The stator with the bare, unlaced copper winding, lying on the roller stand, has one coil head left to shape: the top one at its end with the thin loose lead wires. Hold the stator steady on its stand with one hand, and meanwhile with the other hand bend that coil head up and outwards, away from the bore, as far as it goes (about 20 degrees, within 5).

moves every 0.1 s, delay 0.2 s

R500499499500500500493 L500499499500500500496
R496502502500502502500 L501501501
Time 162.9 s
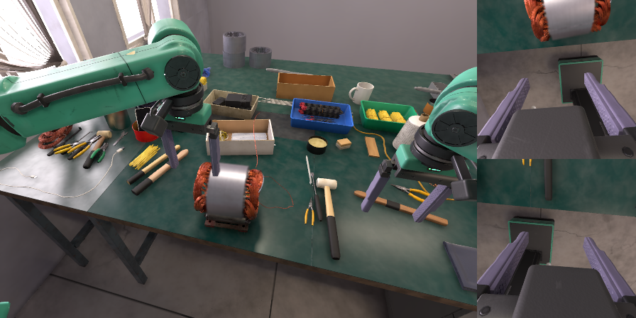C543 R568600316500600500597500474080e600550249 L474592338500600500597500475080e412544296

R490505506501505506487 L503505505500499500490
R484509510502508510500 L506508510
R480513514502511513487 L508511513500499500494
R478514517502512514500 L509512514501499500500
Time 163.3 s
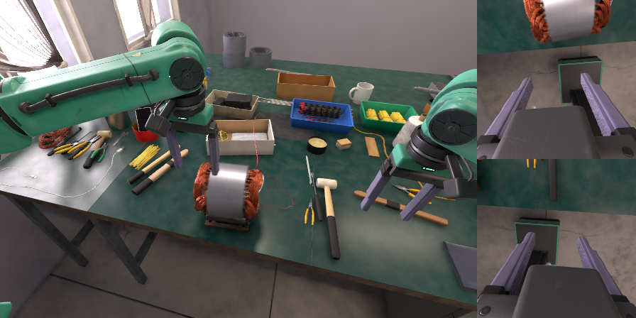C543 R564602318492600501594508468061e600551250 L475594341500600499597500476070e415544298

R477514517503512515488 L509512515501498500494
R476513516503512515500 L509511515
R477513516503513515488 L510511514500499500494
R477513517503513515500 L509512514501499500500
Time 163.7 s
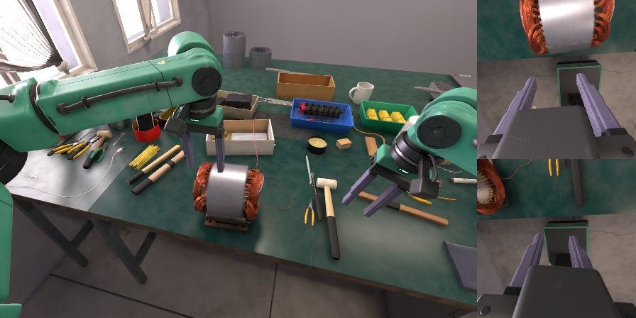C543 R555608326472596507583528452036e599555252 L479599347500600500597500478058e420546302

R477513518503513515488 L509512515501498499496
R477512518503512515500 L509512515
R477512518503512515488e498509503 L509512514501498500500
R477512518503513515500 L509512514
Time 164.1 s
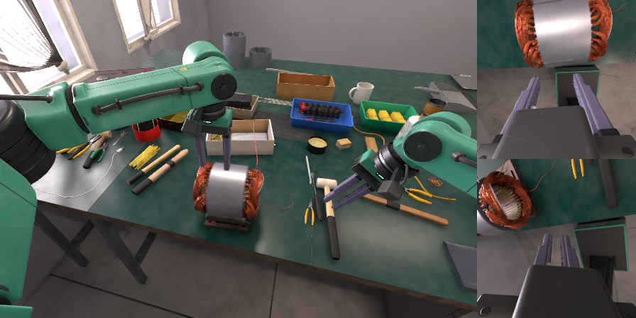C543 R545614334454587517565546440012e598560253 L483605354500600499598500480048e426548305

R478512518503513515500 L509511514501499500500
R478512517503513515500 L508511514500499500500e519503505
R478512518503513515500 L508510513e519502504
R479512518503513515500 L507508510501499500500
